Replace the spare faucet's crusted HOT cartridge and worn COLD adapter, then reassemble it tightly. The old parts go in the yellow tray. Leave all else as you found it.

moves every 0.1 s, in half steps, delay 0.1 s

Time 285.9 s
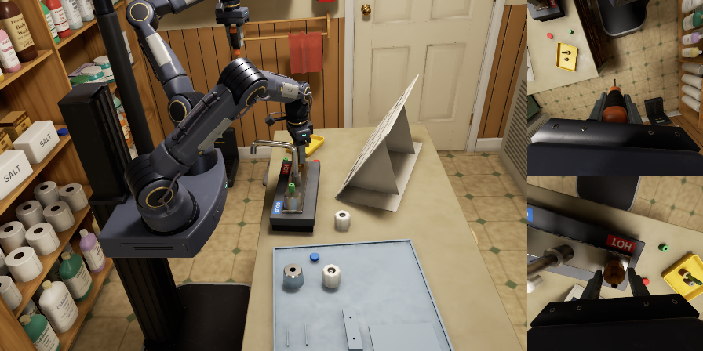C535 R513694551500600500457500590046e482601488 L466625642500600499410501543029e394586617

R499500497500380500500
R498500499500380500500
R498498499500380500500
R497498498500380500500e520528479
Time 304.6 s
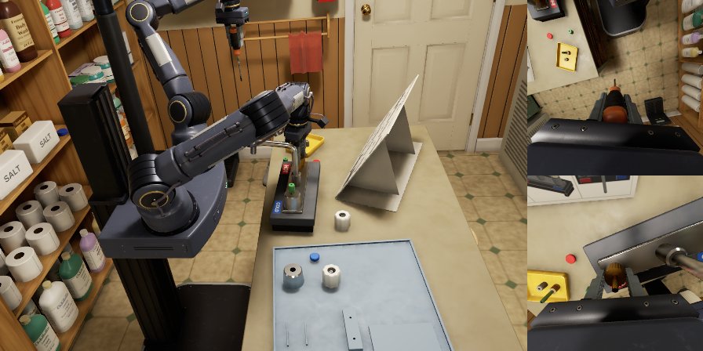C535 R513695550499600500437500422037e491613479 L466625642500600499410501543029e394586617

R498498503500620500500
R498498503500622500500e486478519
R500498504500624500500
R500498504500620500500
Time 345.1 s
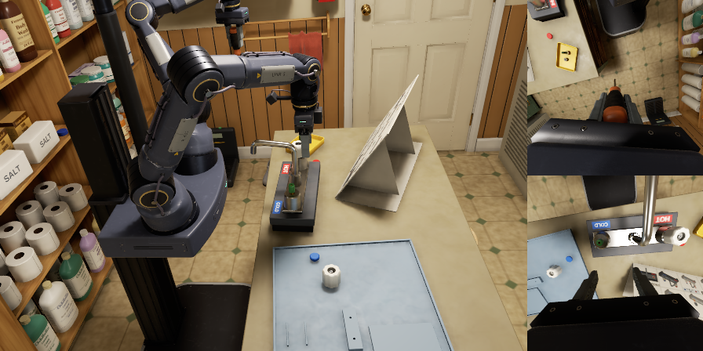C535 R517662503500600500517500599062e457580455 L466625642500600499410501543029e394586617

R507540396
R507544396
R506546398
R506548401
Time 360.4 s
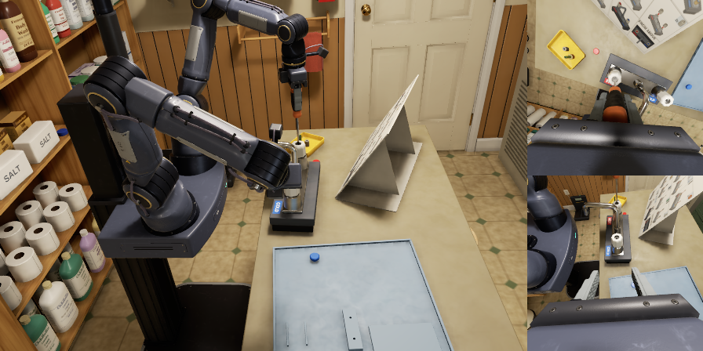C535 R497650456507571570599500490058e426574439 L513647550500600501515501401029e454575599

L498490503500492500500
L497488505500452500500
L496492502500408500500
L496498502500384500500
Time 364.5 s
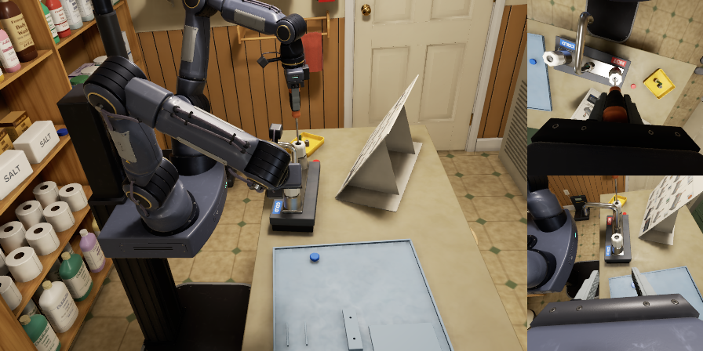C535 R497650456507571570599500490058e426574439 L512647551500600500516500599029e449572594

L498508503500626500500
L500508504500628500500
L501508503500624500500
L499508502500626500500
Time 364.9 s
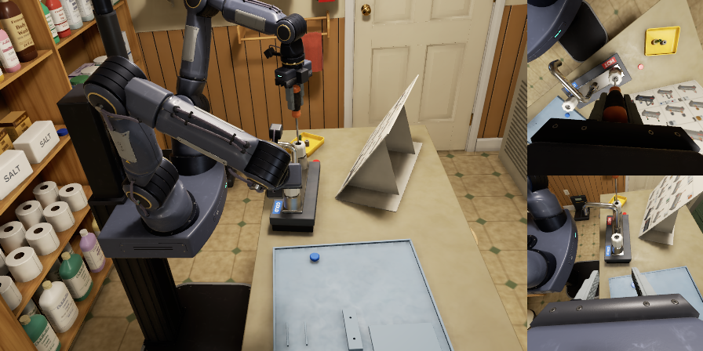C535 R497650455507571570599500490058e426574439 L513647551500600499586501551029e450573596

L499508502500624500500
L499508502500624500500
L499508502500624500500
L499508502500626500500
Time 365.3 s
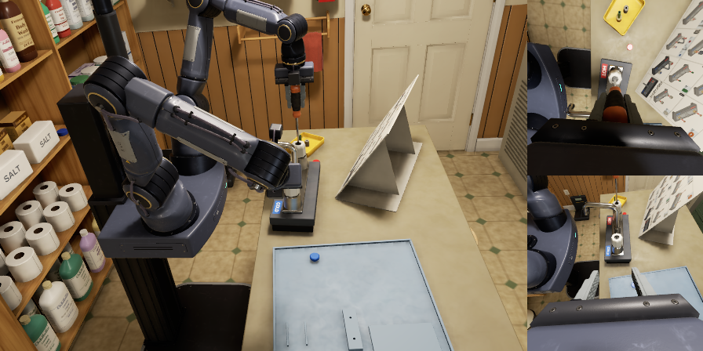C535 R497650456507571570599500490058e426574439 L513647551499600500595500469029e451574597

L499508502500626500500
L497508501500626500500
L497506501500616500500
L497500501500576500500
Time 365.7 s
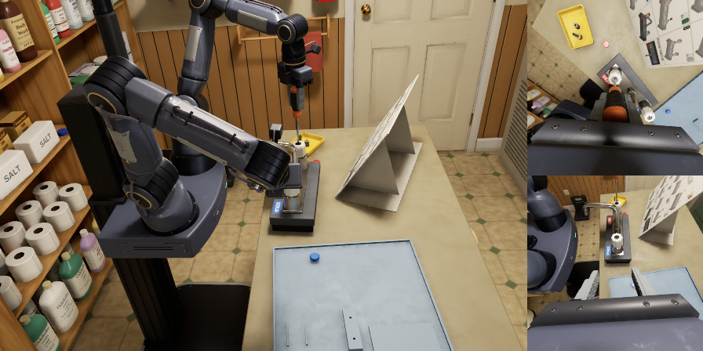C535 R497650455507571570599500490058e426574439 L513647551500600500537500407029e453575598

L498492503500526500500
L498490503500460500500
L496492502500410500500
L496498502500384500500
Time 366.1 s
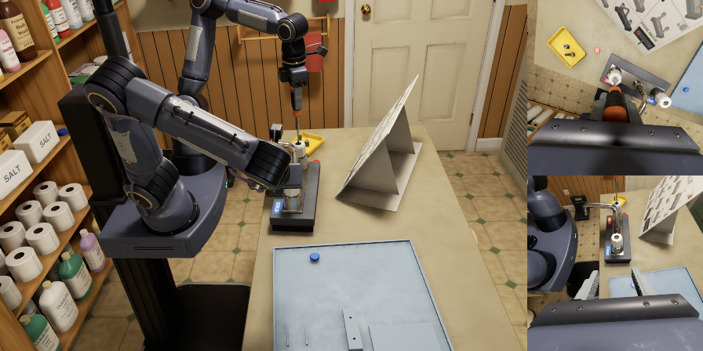C535 R497649456507571570599500490058e426574439 L513646551500600500535500406029e452574598

L496500502500378500500
L496498502500376500500
L496498502500376500500
L496498502500378500500
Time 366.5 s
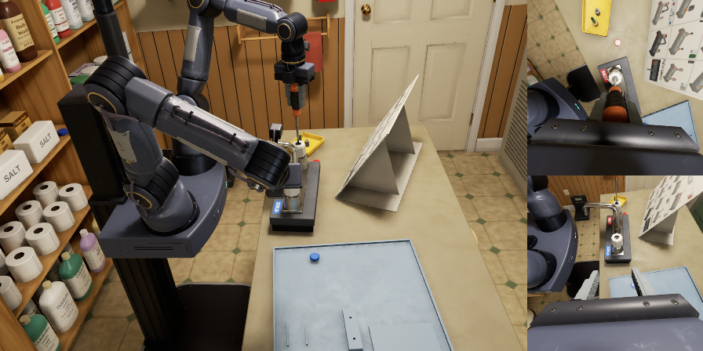C535 R497649456507571570599500490058e426574439 L513646551500600500594500465029e450573597

L497500501500376500500
L497498501500376500500
L496498500500376500500
L496498500500378500500
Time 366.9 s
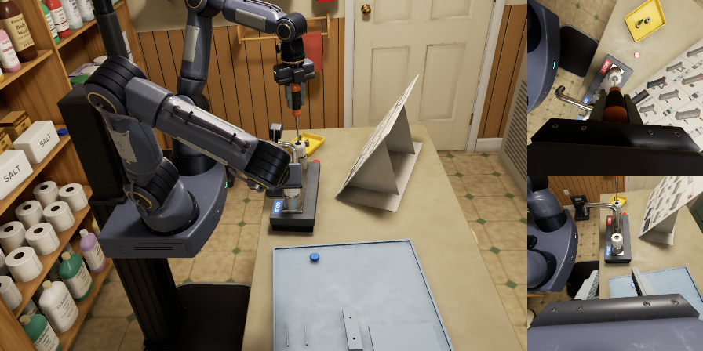C535 R497649456507571570599500490058e426574439 L513646551500600500587500549029e449573595

L496500500500378500500
L497498501500378500500
L497498501500376500500
L497498501500376500500
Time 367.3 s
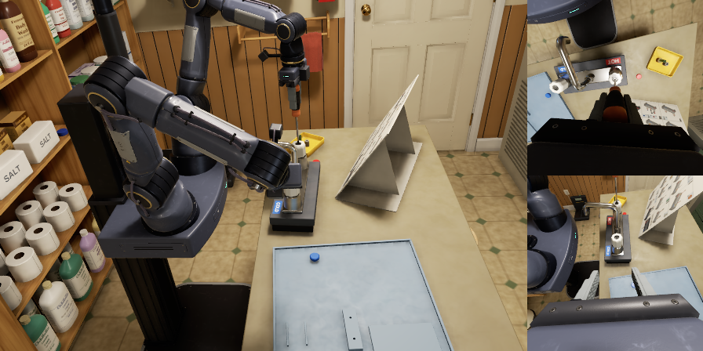C535 R497649456507571570599500490058e426574439 L512646551500600500519500598029e448572594

L498500499500376500500
L498498499498376499500
L498498499498378499500
L498498499500378500500
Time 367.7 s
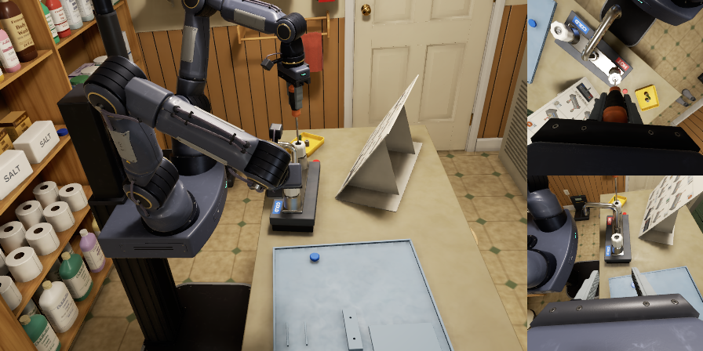C535 R497650456507571570599500490058e426574439 L512646551500600500437500577029e447571592

L500500500500380500500
L500498500500378500500
L499500502500386500500
L499506502500426500500
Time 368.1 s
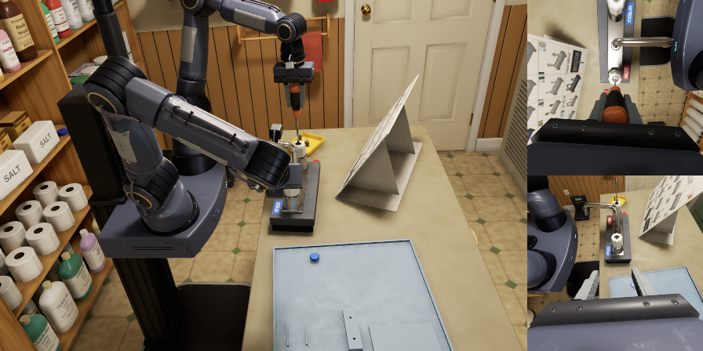C535 R497650456507571570599500490058e426574439 L513646550500600500400500504029e447571590

L497514501501468498500
hold
L498508503500500500500
hold
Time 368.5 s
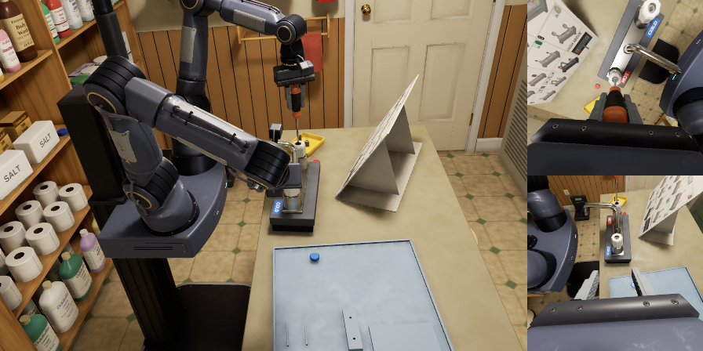C535 R497649455507571570599500490058e426574439 L513647550501600500402501480029e447571590

hold
L496508502500548500500
L496506502500596500500
L496506502500624500500
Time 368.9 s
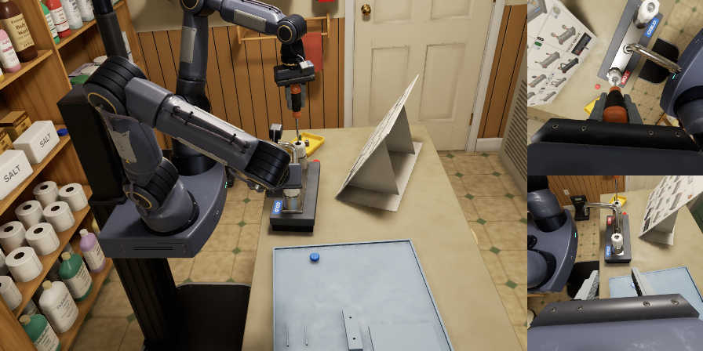C535 R497650455507571570599500490058e426574439 L513647550500600500400500500029e448571591

L496506502500626500500
L495506504500626500500
L495506504500624500500
L497506505500624500500
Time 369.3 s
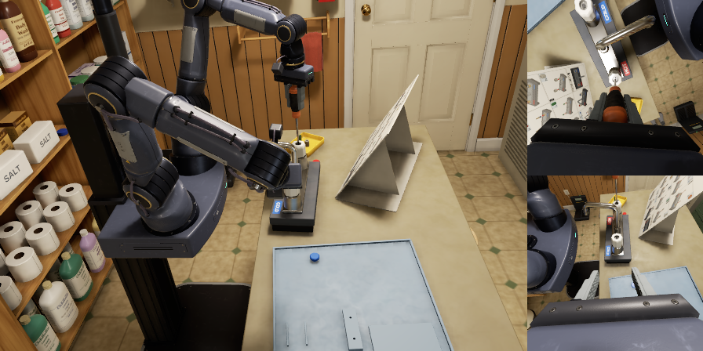C535 R497650456507571570599500490058e426574439 L512647550500600500436500576029e448571592

L498508503500624500500
L498508503500626500500
L498508503501626498500
L498508503500626500500
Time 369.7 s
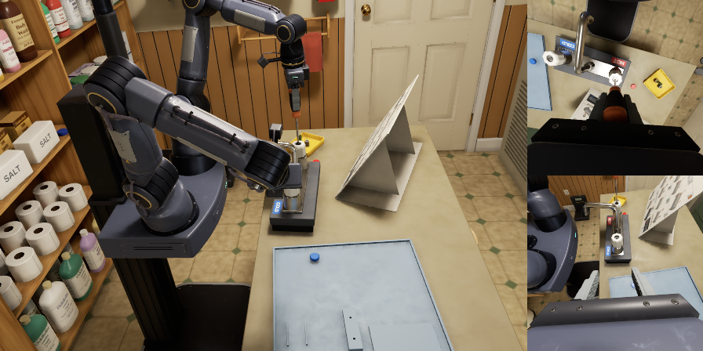C535 R497650456507571570599500490058e426574439 L512647551500600500516500599029e449572594

L500508504500626500500
L500508504500626500500
L499508502500624500500
L499508502500624500500
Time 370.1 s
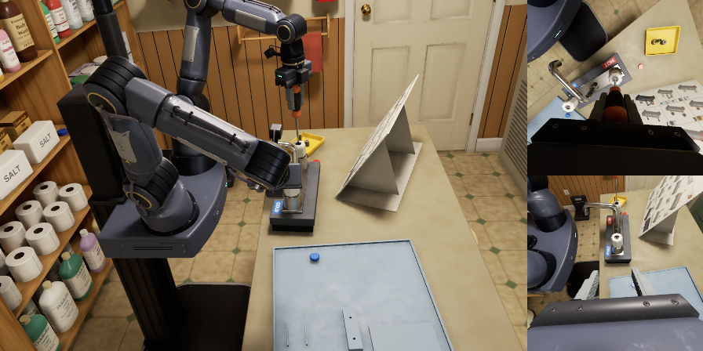C535 R497650455507571570599500490058e426574439 L513647551500600499586501552029e450573595

L499508502500626500500
L499508502500624500500
L499508502500628500500
L499508502500626500500
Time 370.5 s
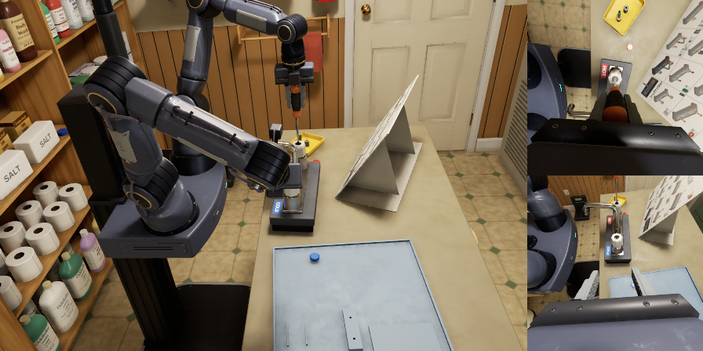C535 R497650456507571570599500490058e426574439 L513647551500600500595500469029e451574597

L499508502500626500500
L499508502500626500500
L497506501500616500500
L497500501500578500500
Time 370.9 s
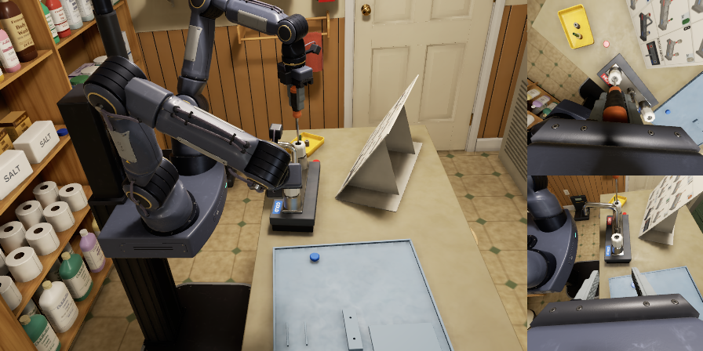C535 R497650455507571570599500490058e426574439 L513647551499600500538500407029e453575598

L496492502500526500500
L498490503500460500500
L498492503500410500500
L496498502500382500500
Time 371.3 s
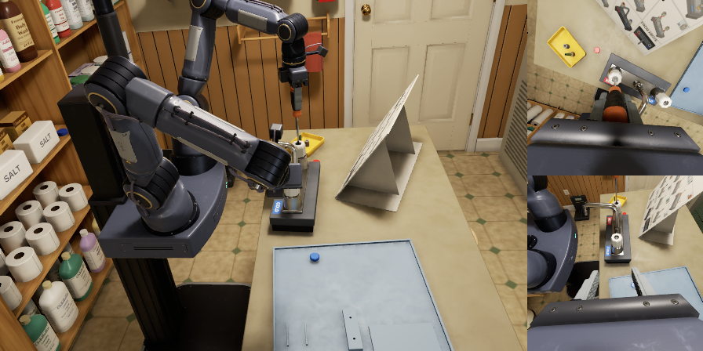C535 R497649456507571570599500490058e426574439 L513646551499600500535500406029e452574598

L496498502500378500500
L496498502501376498500
L497498501500378500500
L496500500500376500500
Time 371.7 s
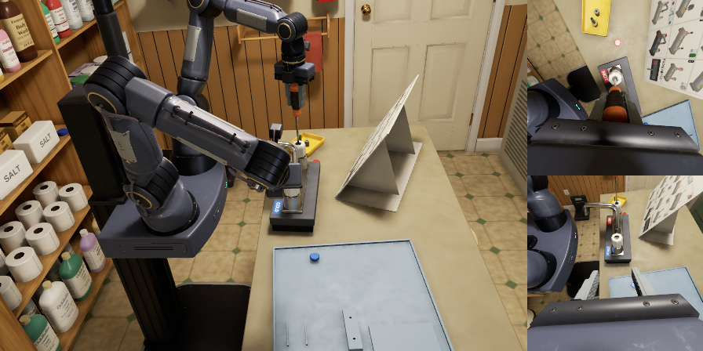C535 R497649456507571570599500490058e426574439 L513646551500600500594500466029e450573596

L496500502500378500500
L496498502500376500500
L496498502500378500500
L496498500500378500500
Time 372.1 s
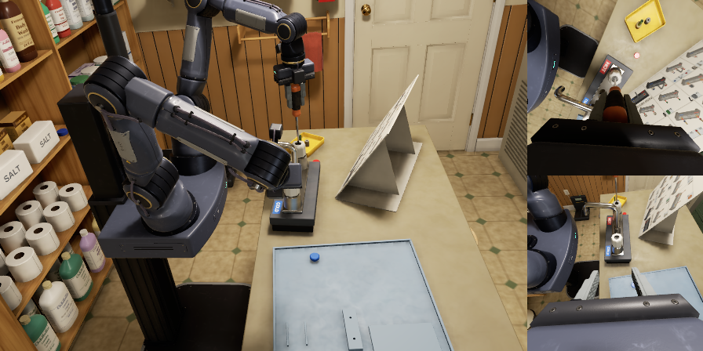C535 R497649456507571570599500490058e426574439 L513646551500600500587500549029e449573595

L496500500500378500500
L496498500500376500500
L498498499500376500500
L498498499500378500500
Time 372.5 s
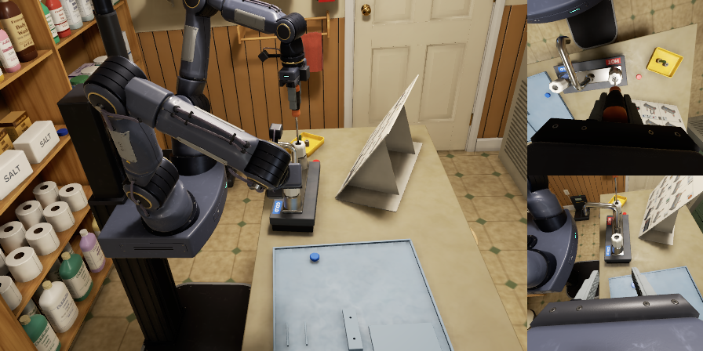C535 R497649456507571570599500490058e426574439 L512646551500600500519500598029e448572594

L498500499500378500500
L498500499498378499500
L498498499498378499500
L497498501500378500500
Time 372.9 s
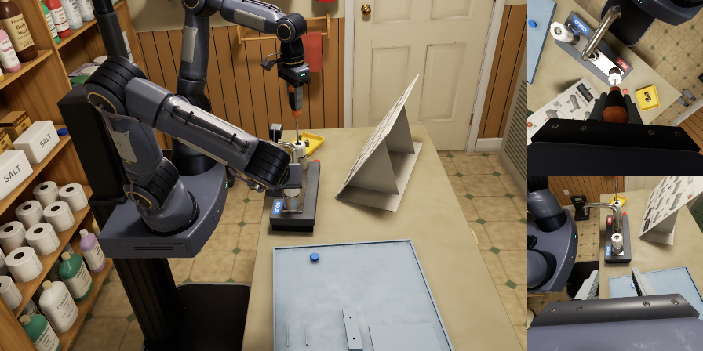C535 R497650456507571570599500490058e426574439 L512646550500600500438500578029e447571592

L499498502500376500500
L500498500500376500500
L500500500500386500500
L499508502500426500500
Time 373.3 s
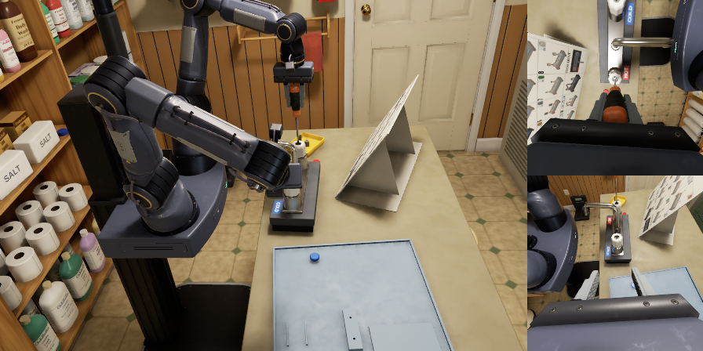C535 R497650456507571570599500490058e426574439 L513646550500600500400500503029e447571590

L499514502
hold
hold
L497508501500500500500
